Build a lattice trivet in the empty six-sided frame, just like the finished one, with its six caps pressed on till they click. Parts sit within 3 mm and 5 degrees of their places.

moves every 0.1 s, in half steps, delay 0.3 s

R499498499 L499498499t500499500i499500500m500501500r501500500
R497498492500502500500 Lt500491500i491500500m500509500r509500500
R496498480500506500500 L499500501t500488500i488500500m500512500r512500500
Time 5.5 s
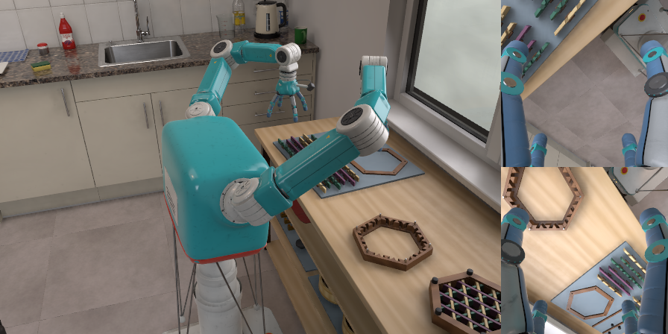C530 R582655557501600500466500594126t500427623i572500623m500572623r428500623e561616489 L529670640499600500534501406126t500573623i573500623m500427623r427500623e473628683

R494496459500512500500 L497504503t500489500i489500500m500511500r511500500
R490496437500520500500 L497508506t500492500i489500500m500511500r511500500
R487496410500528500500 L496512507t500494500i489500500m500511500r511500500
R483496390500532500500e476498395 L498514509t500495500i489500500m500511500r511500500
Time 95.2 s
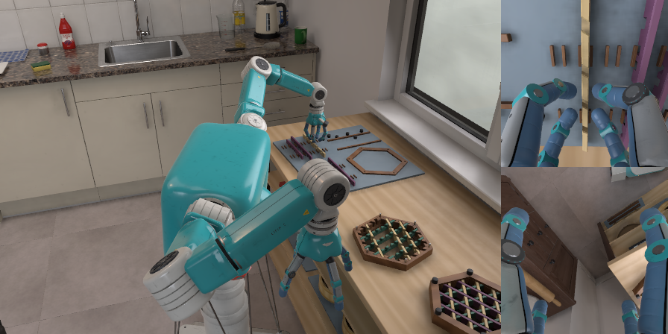C530 R527654411500600500590500543126t500427623i572500623m500572623r428500623e466634390 L564726695500600500457500410026t500520623i520500623m500480623r480500623e502642673

hold
L500506497
L498514496
L497520497
L499522499
L500522500
L500518500t500496500i496500500m500504500r504500500
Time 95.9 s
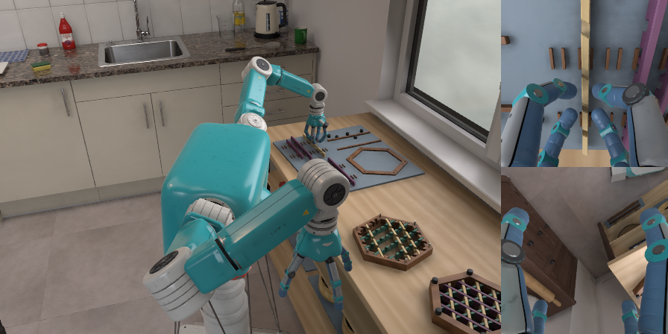C530 R527654411500600500590500543126t500427623i572500623m500572623r428500623e466634390 L564729694500600500457500410026t500520623i520500623m500480623r480500623e503642673

L500510500t500495500r505500500
Lt500495500i496500500m500505500
Lt500495500i495500500m500505500r505500500
Lt500495500i495500500m500505500r505500500
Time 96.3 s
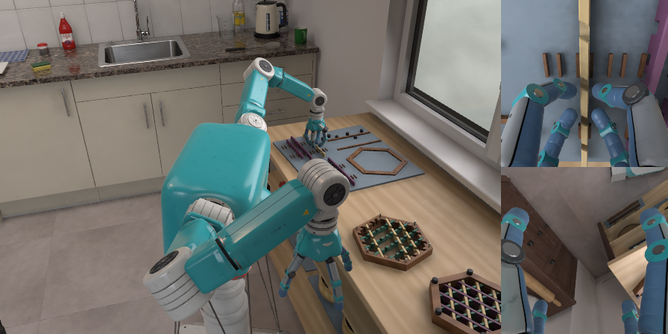C530 R527654411500600500590500543126t500427623i572500623m500572623r428500623e466634390 L564734694500600500457500410023t500518623i518500623m500482623r482500623e505644673

Lt500495500i495500500m500505500r505500500
Lt500499500i499500500m500501500r502500500
Lt500495497i492500496m500508496r507500496
Lt500490494i486500492m500515492r514500492
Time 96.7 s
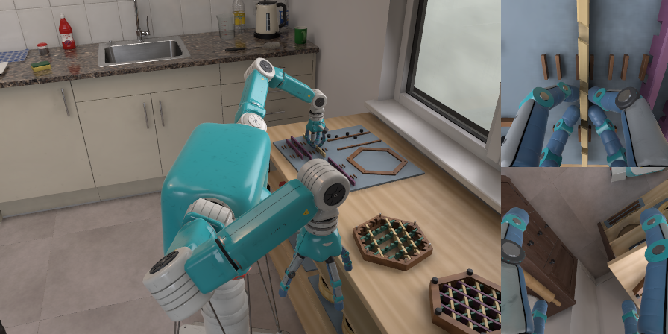C530 R527654411500600500590500543126t500427623i572500623m500572623r428500623e466634390 L564734694500600500457500410013t500512624i514500624m500486624r487500624e505644673

Lt500487492i481500489m500519488r518500489
Li483500490m500518489
L500488500m500517490r516500491
L499470499
L499450489500494500500t500489494
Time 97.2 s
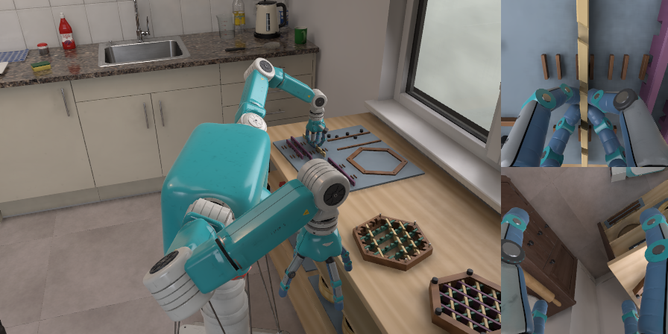C530 R527654411500600500590500543126t500427623i572500623m500572623r428500623e466634390 L564734694500600500457500410009t500511622i512500623m500488623r489500622e505644673

L504438471499484501500
L511444446499472501500
L520466418500458500500
L524484395500444500500
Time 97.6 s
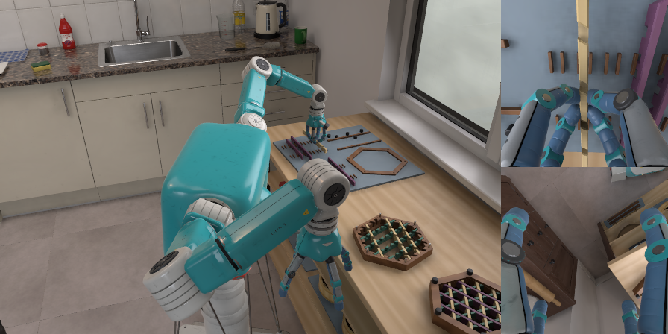C530 R527654411500600500590500543126t500427623i572500623m500572623r428500623e466634390 L565723690500600500464500407009t500511623i512500622m500488623r489500622e501641673

L528494380499436501500
L529498372499432501500
L530498371499430501500
L529498370499430501500
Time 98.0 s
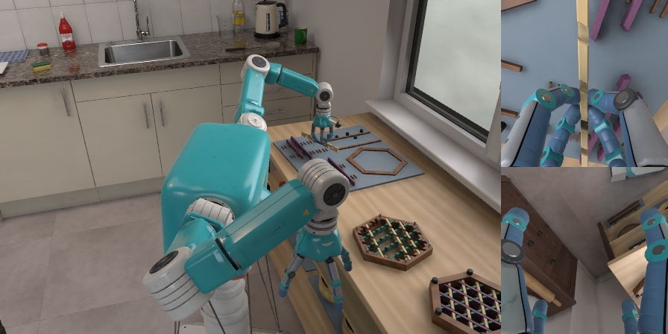C530 R527654411500600500590500543126t500427623i572500623m500572623r428500623e466634390 L571720666499600501506501400009t500511623i512500622m500488623r489500622e502641672

L529498370500430500500
L529498370500430500500e579524485
L530498368500430500500e591524474
L532496370500430500500e593520466
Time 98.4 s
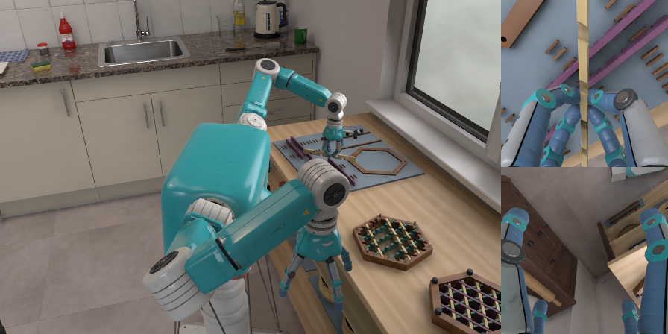C530 R527654411500600500590500543126t500427623i572500623m500572623r428500623e466634390 L577720638499600501555501416009t500511623i512500622m500488623r489500622e515645671

L527498371500430500500
L527496371500428500500
L530496368500428500500
L530498371500430500500
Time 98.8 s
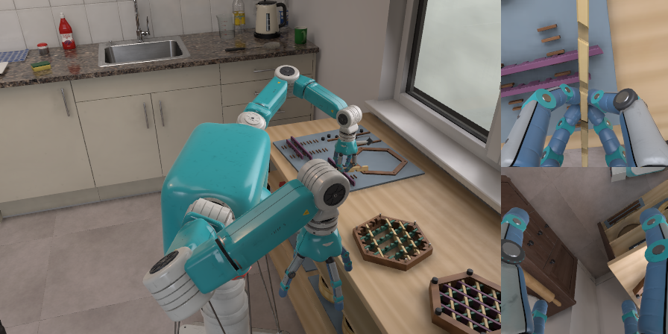C530 R527654411500600500590500543126t500427623i572500623m500572623r428500623e466634390 L583720613499600501586502448009t500511623i512500622m500488623r489500622e535650664

L529498372500430500500
L529496370500430500500e578510398
L530496368500430500500
L529498370500430500500
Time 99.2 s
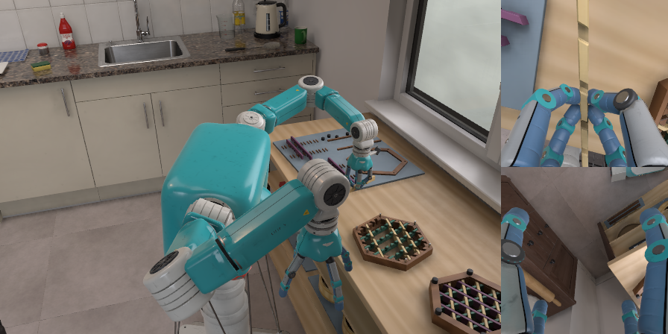C530 R527654411500600500590500543126t500427623i572500623m500572623r428500623e466634390 L590720585498600501600502499009t500511623i512500622m500488623r489500622e556655646

L527498371500430500500
L526498381501436499500
L522496398501446499500
L516504423500458500500
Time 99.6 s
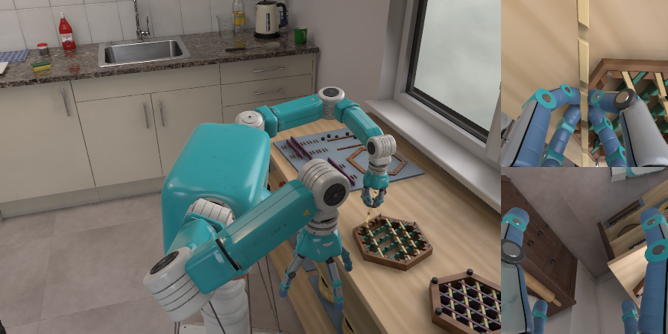C530 R527654411500600500590500543126t500427623i572500623m500572623r428500623e466635390 L597720556497600501587502549009t500511623i512500622m500488623r489500622e569657621

L510518450500472500500
L504530474499484499500
L501532490
L499522499
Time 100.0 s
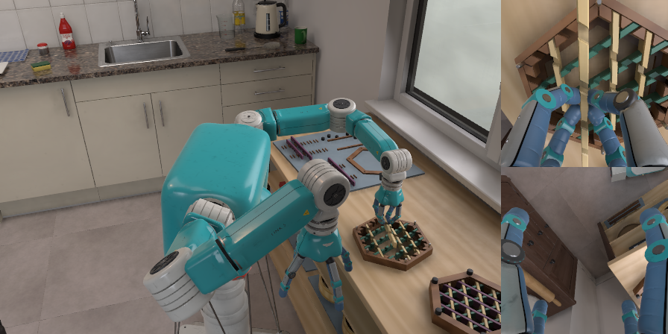C530 R527654410500600500590500543126t500427623i572500623m500572623r428500623e466635390 L601723538497600501566501575009t500511623i512500622m500488623r489500622e573660603

hold
L499498501
hold
hold
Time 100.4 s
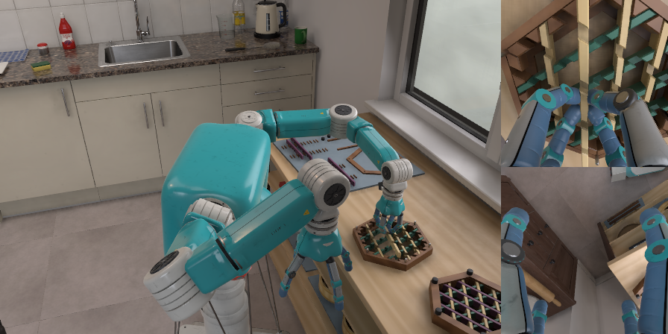C530 R527654410500600500590500543126t500427623i572500623m500572623r428500623e466635390 L601727537498600501565501576009t500511623i512500622m500488623r489500622e573662602

L499504501503500500500
L497508503506500500500
L497510503504500498500
L499506501
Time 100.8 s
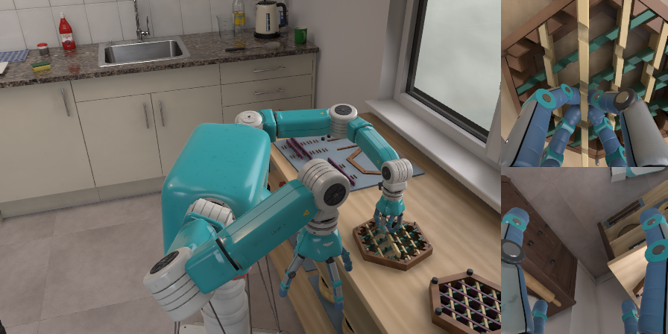C530 R527654411500600500590500543126t500427623i572500623m500572623r428500623e466634390 L601728537498600502565500576009t500511623i512500622m500488623r489500622e573663602

L500506500
L500504500
L499500499
L498498496
